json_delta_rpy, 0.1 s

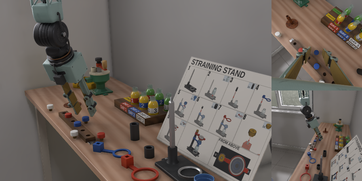R 670 492 62, 35 27 -90, 61 -79 0, 55. Base. Camera 230 -920 554, 40 87 -28, 90 -43 -5

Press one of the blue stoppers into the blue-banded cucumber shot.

{"arm": {"position": {"x": -0.1, "y": -0.1, "z": -3.9}, "rotation": {"roll": -0.1, "pitch": 0.1, "yaw": 0.0}, "grip": 0.09}}
